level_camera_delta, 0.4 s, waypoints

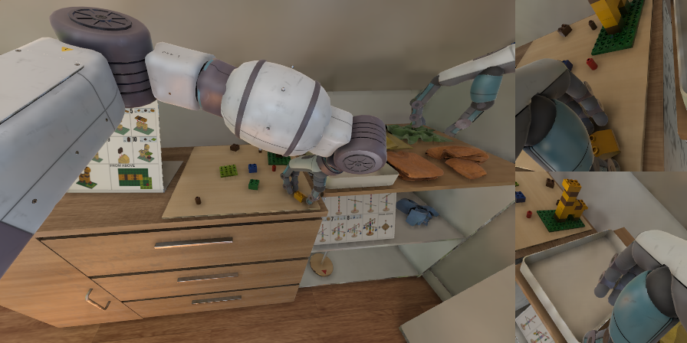R 443 158 415, 0 100 0, -54 0 84, 45, tips 21 25 153, 30 90 154, 6 90 154. L 136 370 390, 0 100 0, 58 0 -81, 45, tips 22 -25 153, 30 -91 154, 5 -91 154. Base. Camera 1249, 0 59 80, 100 0 0

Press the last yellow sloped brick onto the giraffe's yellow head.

R500500500500500501500t500500500i500501500m500500500 L500500500499499500488t500495500i500506500m501508500 B500500500
